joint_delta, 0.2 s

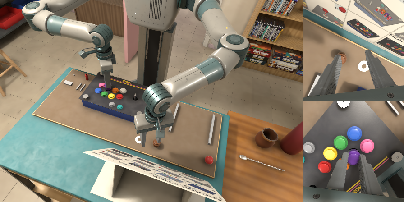R joints 82 24 -83 112 -96 95 -40, 527 -50 108, 0 0 -100, -80 -59 0, 23. L joints 92 30 -98 69 -86 84 -106, 747 246 111, 0 0 -100, 59 -81 0, 52. Torso joints 710. Base. Camera 1128 319 825, -62 -15 -77, -32 94 8

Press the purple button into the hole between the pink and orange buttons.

R487501491498483491497477 B500500500
